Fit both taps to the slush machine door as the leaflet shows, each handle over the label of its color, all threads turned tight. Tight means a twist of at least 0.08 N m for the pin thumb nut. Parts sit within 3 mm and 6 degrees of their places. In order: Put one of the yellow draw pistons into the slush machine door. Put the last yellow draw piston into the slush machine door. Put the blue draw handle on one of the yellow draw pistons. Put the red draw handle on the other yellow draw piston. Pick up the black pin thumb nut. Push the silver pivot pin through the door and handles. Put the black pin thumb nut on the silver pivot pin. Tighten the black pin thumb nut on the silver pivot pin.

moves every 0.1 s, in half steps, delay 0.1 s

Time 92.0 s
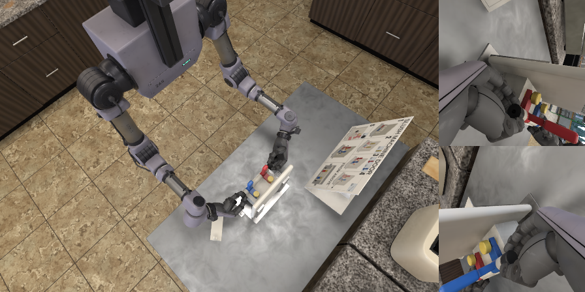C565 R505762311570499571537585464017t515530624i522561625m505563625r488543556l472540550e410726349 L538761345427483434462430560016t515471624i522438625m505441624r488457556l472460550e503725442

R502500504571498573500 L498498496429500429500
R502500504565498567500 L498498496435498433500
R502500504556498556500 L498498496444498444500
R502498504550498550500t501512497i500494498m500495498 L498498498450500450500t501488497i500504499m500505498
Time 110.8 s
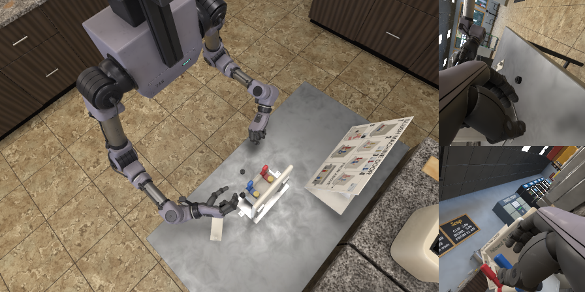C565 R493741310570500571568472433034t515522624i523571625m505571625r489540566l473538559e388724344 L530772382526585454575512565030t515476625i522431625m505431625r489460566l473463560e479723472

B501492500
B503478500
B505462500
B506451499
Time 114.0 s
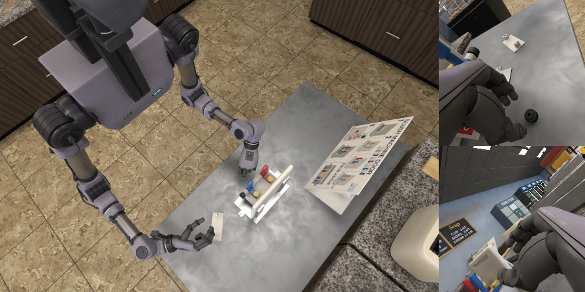C565 R470741279570500571568472432034t515522624i523571625m505571625r489540566l473538559e364724314 L509775349500600500525500597038t515480625i523427625m505427625r489460566l473463560e455728419

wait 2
L494520498
L486540498
L486548500
L494544500t500497500i500501500m500502500
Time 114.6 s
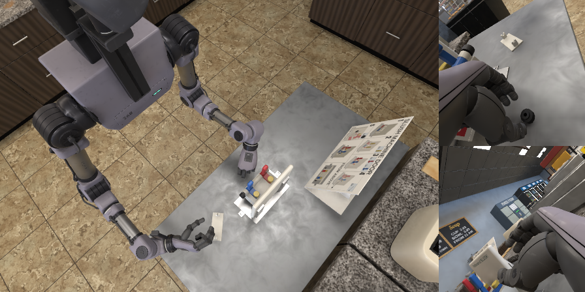C565 R470741279570500571568472432034t515522624i523571625m505571625r489540566l473538559e364724314 L508780348500600500525500597038t515480625i523427625m505427625r489460566l473463560e453728418

L500534500t500495500m500501500
L500524500t501491499i500503500m500503499r500500498l500500498
L500512500t500497500m500503500r500500501l500499500
Lt500496500i500504500m500505500r500500501l500500501
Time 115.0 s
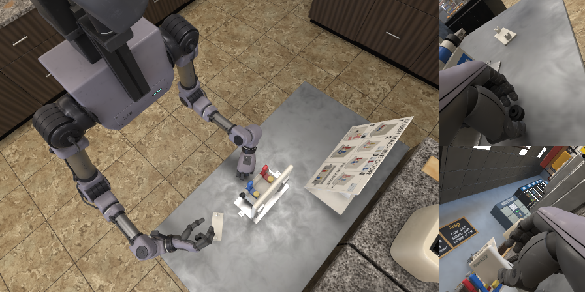C565 R470741279570500571568472432034t515522624i523571625m505571625r489540566l473538559e364724314 L507788348500600500525500597032t515475625i523428625m505428625r489460566l473463559e453728418

Lt500497500i500504500r500500501l500500501
L500500500t500496500i500504500m500505500
Lt500496500i500505500m500505500
Lt500496500i500504500m500505500
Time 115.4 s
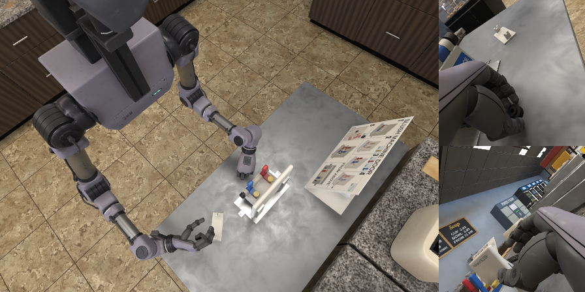C565 R470741279570500571568472432034t515522624i523571625m505571625r489540566l473538559e364724314 L507788348500600500525500597023t515471624i522433625m505433625r489460566l473462560e453728418

Lt500501500i500505500m500500499
Lt500498500i500501500m500501500
Lt500493498i500502499m500503499r500500499l500500499
Lt501486496i500504498m500506498r500500497l500500497
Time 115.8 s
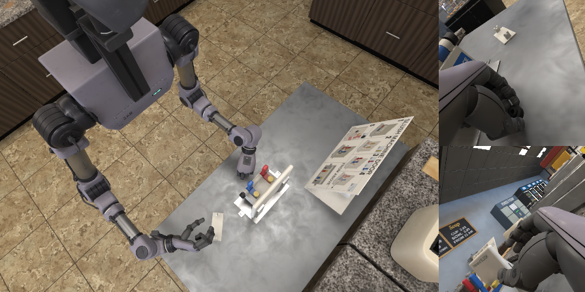C565 R470741279570500571568472432034t515522624i523571625m505571625r489540566l473538559e364724314 L507788348500600500525500597019t515470625i522436625m505436625r489460566l473462559e453728418

Lt501489497i500504499
Li500505499m500506498r500500497
L500498500r500500497l500500498
L500482500502496504500l500500498
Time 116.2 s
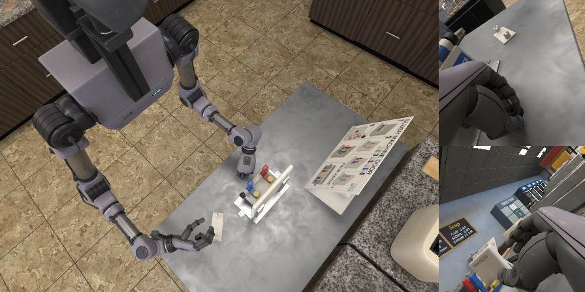C565 R470741279570500571568472432034t515522624i523571625m505571625r489540566l473538559e364724314 L507788348500600500525500597017t515468624i522436625m505436625r489460563l473462557e453728418

L498466502506490508500r500500497l500500498
L494464504514480514500r500500497l500500498
L488470508520472520500
L482474512526464526500t501490497r500499497l500499498
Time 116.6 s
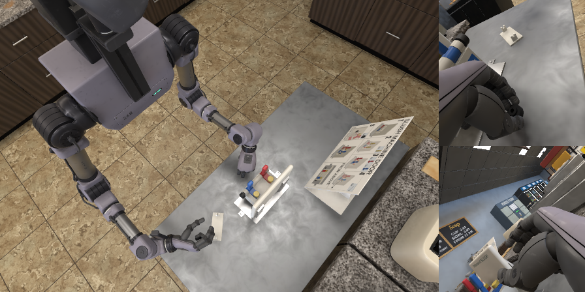C565 R470741279570500571568472432034t515522624i523571625m505571625r489540566l473538559e364724314 L506782349492599507515494599017t515469624i522436625m505436625r489460559l473462554e452728417

L478478516528460528500
L476482518528462526500t501489497m500506498l500499498
L476486518524468524500t501488496i500506498m500507497r500499499
L478488516520474520500t501486496i499507498m500508497r500498499l500499499
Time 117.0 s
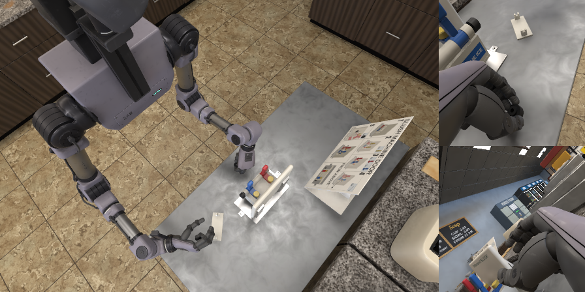C565 R470741279570500571568472432034t515522624i523571625m505571625r489540566l473538559e364724314 L499777354466592521488473596017t515468624i522436625m505436625r488459557l473461552e450727413

L482490516516478516500l500499499
L486490512512484512500t501489497i500505499m500507498
L488492508508490508500t500491498i500504499m500506498l500499499
L494494504
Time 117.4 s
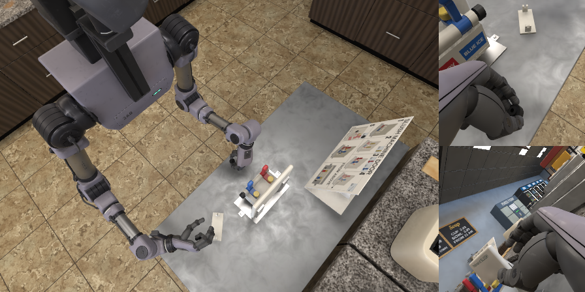C565 R470741279570500571568472432034t515522624i523571625m505571625r489540566l473538559e364724314 L496774357455586524479463591017t515468624i522436625m505436625r488457556l472460551e449727413

hold
L500500500
hold
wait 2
Lt501489497 B499504500
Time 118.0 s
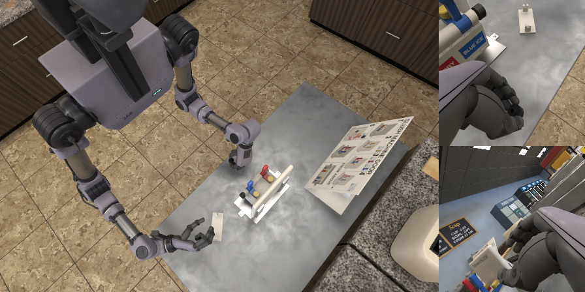C565 R470741279570500571568472432034t515522624i523571625m505571625r489540566l473538559e364724314 L495774357454585525478462590017t515469624i522436625m505436625r488457556l472460550e448727413

B498516500
Li500505499 B496531500
B494543501
Lm500507497 B493552501
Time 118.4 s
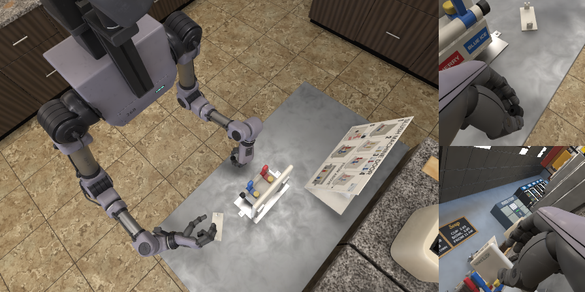C565 R474741284570500571568472432034t515522624i523571625m505571625r489540566l473538559e368724319 L499774362454585525479463590017t515469624i522436625m505436625r488457556l472460550e452727418

B493556500
B493552500
B494543501
B496531501
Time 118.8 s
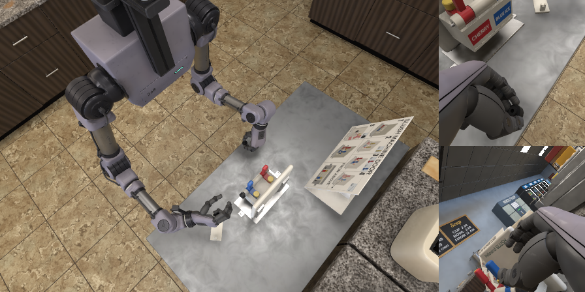C565 R489741304570500571568472432034t515522624i523571625m505571625r489540566l473538559e383724338 L514774382454585525478462590017t515469624i522437625m505437625r488457556l472460550e467727437

B498517500
hold
Lt502488496
hold
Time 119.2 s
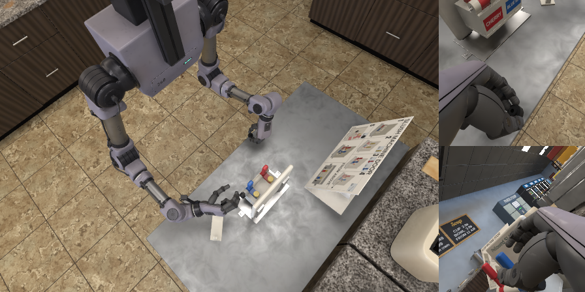C565 R494741311570500571568472433034t515522624i523571625m505571625r489540566l473538559e388724345 L519774388454585524478463590017t515469624i522437625m505437625r488457556l472460550e472727444

hold
hold
hold
R500502498
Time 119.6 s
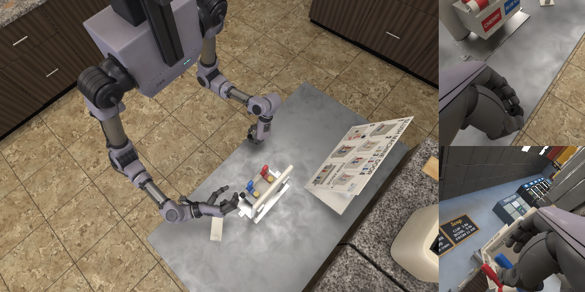C565 R494741310570500571568472433034t515522624i523571625m505571625r489540566l473538559e388724344 L519774388454585525478462590017t516468624i522436625m505437625r488457556l472460550e472727444

R504518494t500502500i500499500 L502498496502494506500t501487496i500506498m500508497
R510534486t500507499i500497499m500498499r500501499l500500499 L504494492504484512500t501486496i500507498
R512542480t500501500i500499500m500500501r500500501l500500501 L512490488508474520500
R512548478i500501500r500500501 L516490484512466528500
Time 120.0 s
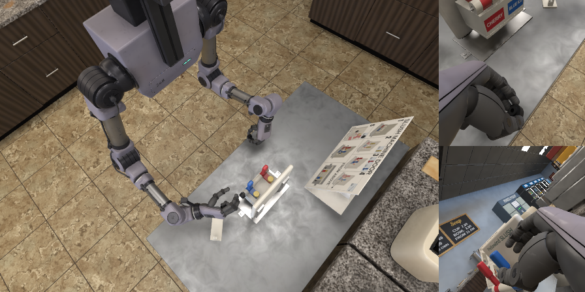C565 R495745309570500571568472433032t515524624i523570625m505570625r489540565l473538559e391724343 L519773387449583523475460588017t516468624i522437625m505437625r488457556l472460550e474728444

R514552484m500501501l500500501 L524490478516458536500t500489497i500505498m500507497
R518550494 L528488476518454540500t500487496i500506498
R524544510 L530488476522452540500t501485496i500507498m500509496
R526536522t500501500i500499500m500498499 L532490474526450540500t501484495
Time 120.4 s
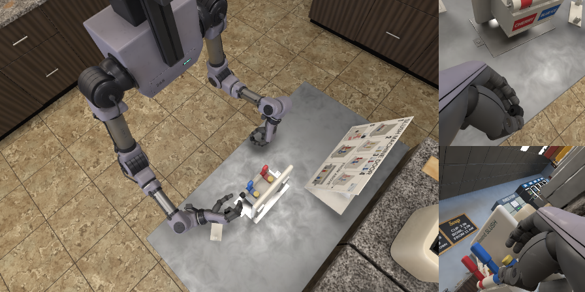C565 R498756306570499571568472433033t515523624i523571625m505571626r489540566l473538560e401723338 L523770382424564513463443573017t515469624i522437625m505437625r488457556l472460550e487728444

R524520522t500500501i500501500m500499499 L532492474528450540500
R520506518t500505499i500499500m500497499r500500499l500500499 L532492474528452540500
R510502510t500501500m500500501r500500499l500500499 L530492472530454540500
Rt500504500i500496500m500496501r500501500l500499500 L530492472534454540500
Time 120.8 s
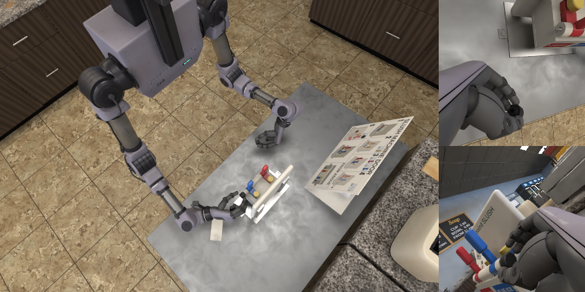C565 R503761310570500571568472433031t515524624i523571625m505569625r489540566l473538560e408724339 L529767376408538492463419545016t515468624i522437625m505437625r488457556l472460550e499726442

R500500500t500503501r500500501l500500501 L528494470534456538500
Ri500496500m500495500 L528494468536458538500
Rt500504500i500496500m500494500 L528492466538458540500
Rt500505500i500496501m500499500 L526492464538460538500
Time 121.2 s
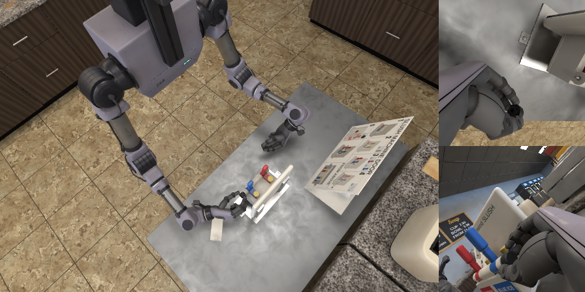C565 R503761311570500571568472433023t515528625i522567625m505566626r489540566l473537560e408724339 L535765368407514467481402511016t515468624i522437625m505437625r488457556l472460550e509723437

Rt500501499i500496500 L522494462538462536500
Ri500495500m500501499 L518494460538464536500
R506500500i499494499 L514494460536468532500
R510502502t500505499i500498500m500496499r500500499l500500499 L512494462530474528500
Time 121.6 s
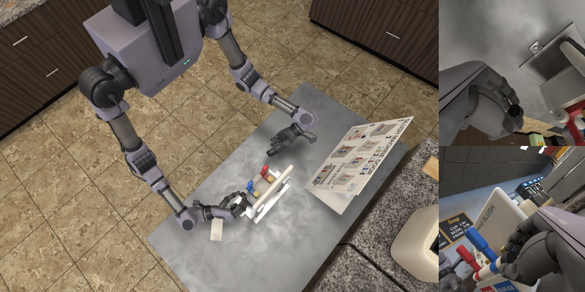C565 R503761311570500571568472433020t515529624i522563626m505566626r489540567l473538560e408724339 L541763359418502443512402481016t515468624i522437625m505437625r488457556l472460550e516719429

R510502504t501512497i500497498m500494498r500500497l500500498 L508498464526480522500
R508502504t501513497i500498499l500500497 L504498466520484518500
R504502502t501514496i500496498m500495498r500500497 L494498470512490510500
Rt500515496i500495499m500495498r500500497l500500498 L488498476504496504500
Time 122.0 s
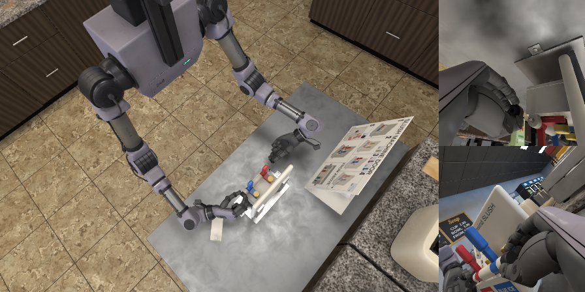C565 R505761311570500571569472433018t516530624i522562625m505563625r489540564l473538558e409724340 L543762350429500430533412466016t515468624i522437625m505437625r488457556l472460550e520716422

R504500502t500516496i500494498m500494498r500500497l500500498 L492500486
Rt500517495i499493498m500493497r500500497l500500498 L498500496
Rt501518495r500500497l500500498
Rl500500498
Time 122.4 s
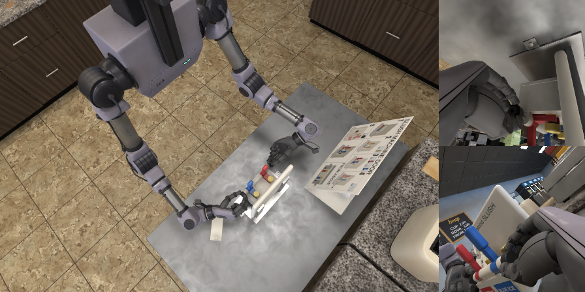C565 R505761311570500571569472433017t515530624i522562625m505563625r489540561l473538556e409724340 L541762347430500429535413465016t515468624i522437625m505437625r488457556l472460550e519716419

Rt501517495r500501497l500501498 L500500500
L496500498502502500500
R504502500t500516495l500501498 L494500494502504498500t501486496
Ri500494498r500501499l500501498 L494500492
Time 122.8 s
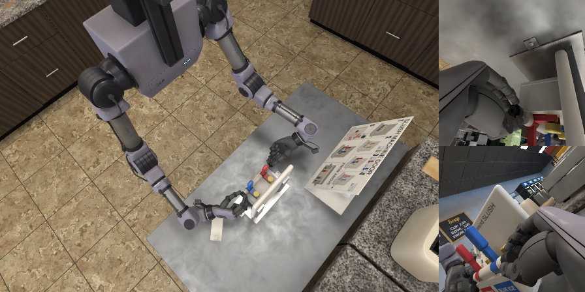C565 R505761311570500571569472433017t516531624i522562625m505563625r488541557l473538553e409724340 L540762347429500429535413465016t515468624i522437625m505437625r488457556l472460550e518716419

L494500494
L494500494
Rt500515496m500494498r500501499l500501499 L496498494
L494498492
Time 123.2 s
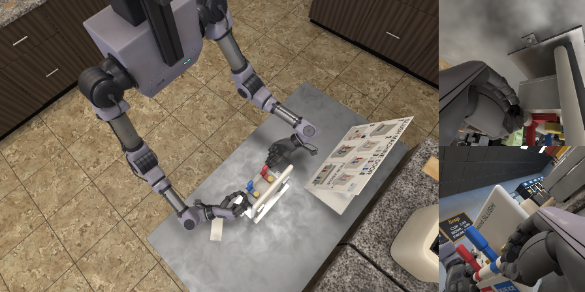C565 R505761311570500571569472433017t516530624i522562625m505563625r488542557l472539551e409724339 L539762345429501430534413464016t515469624i522437625m505437625r488457556l472460550e517716418

R504500500504500504500 L492500490496500496500
R504502502524500526500 L494500490476500476500
R504502502546500548500 L494498490452500454500
R504502504556500558500 L492498492442500444500
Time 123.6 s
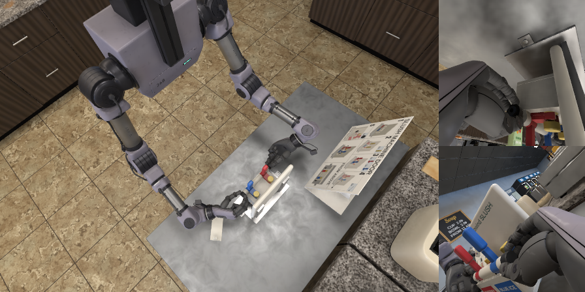C565 R505761311569500572571484431017t516530624i522561625m505563625r488543556l472540551e407725342 L539762345429502430526408470016t515468624i522437625m505437625r488457556l472460550e514718420

R506502502557502560500 L494498494440500441500
R506502502559502561500 L494498494438498441500
R504502504565502567500 L492496494433498435500t502487496i500505498m500508497
R504502504569502573500 L494496494429500429500
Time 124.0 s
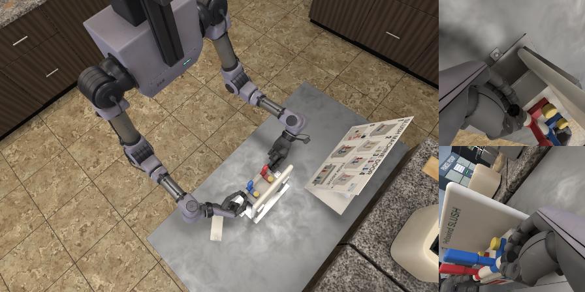C565 R505761311570499572565544438017t515530624i522562625m505563625r488543556l472540551e403727351 L538762345429502429484402513016t515468624i522437625m505437625r488457556l472460550e502725433

R504504504571500575500 L494498496427498425500
R502504502571500575500 L496498498427498427500
R502502504567500571500 L496500498433498433500
R502502504563498567500 L496500498437498437500
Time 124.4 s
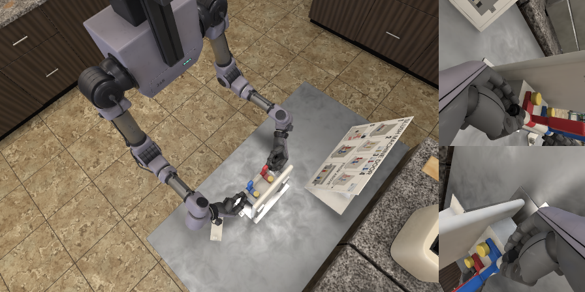C565 R505762311571499571519597482017t515531624i522562625m505564625r488543556l472540551e416725345 L538761344430501429437452561016t516468624i522436625m505437625r488457556l472460550e496727445

R502502506559498563500 L496500500441498439500
R500502504557498560500 L500500500440498441500
R498500504554498554500t500511497i500496499m500494498 L502500504444498446500t501490497i500505499m500506497
R498500502534498534500t500504499i500499500m500498499 L504498502464498464500t500497499i500502500m500502499
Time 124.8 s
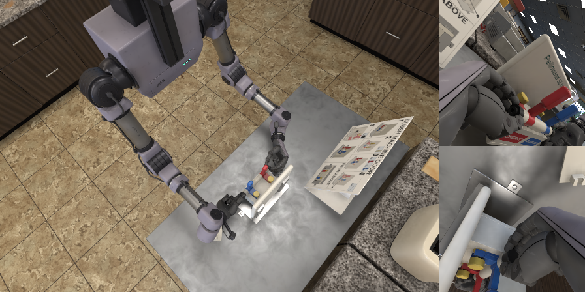C565 R506762311571500571474593527017t515531624i522562625m505564625r488543556l472540551e429718333 L537762344431500428429513569017t516468624i522437625m505437625r488457556l472460550e505725442

R498500502512498514500t500499500i500501500m500501500 L502500502t500501500i500499500m500499500
hold
R500500502494500494500t499499500i500501500m500501500 L500502502504500506500i500498500m500499500
R500500500474500472500m500501500 L500502500526502526500t500501500m500499500
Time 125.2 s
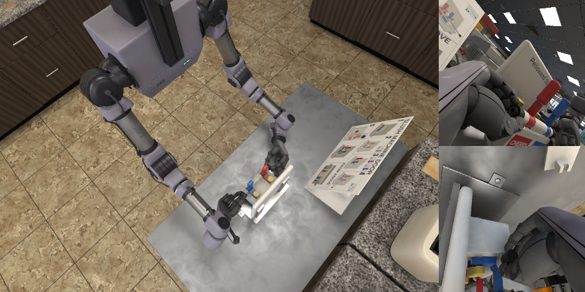C565 R505762311570500571464586535021t516529625i522563625m505565625r488543556l472540551e431716332 L537761344431500427430528566020t516471624i522435625m505436625r488457556l472460550e506724440

R500500500452500452500t499497500i500503500m500504500 L500502500548504548500t500502500i500497500m500497500
R500500502442500442500t500497500i500504500m500504500 L500500500556502558500t500502500
R500498500441500439500t500497500m500502500 L502498500557500560500t500502500
R502498498441502437500i500503500 L502498498559500563500t500502500m500499500r500502504l500501504
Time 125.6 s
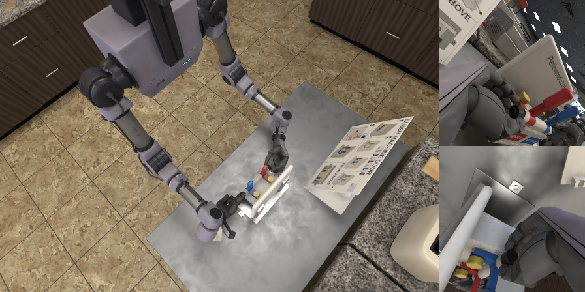C565 R505762311570500572492599508025t515526625i522565625m505568625r488543556l472540551e423722340 L537762344429500429430487570024t516472624i522433625m505433625r488457556l472460550e499726445

R502498500435502431500i500501500r500499502l500499501 L502500500565500567500r500501505
R500498500429502425500r500499503l500499503 L500502498571500571500m500499500r500501505l500501504
R500498500427502423500r500499503 L502502498573500573500r500501504l500501504
R502498500429502423500i500499500 L502500498573500573500l500501503
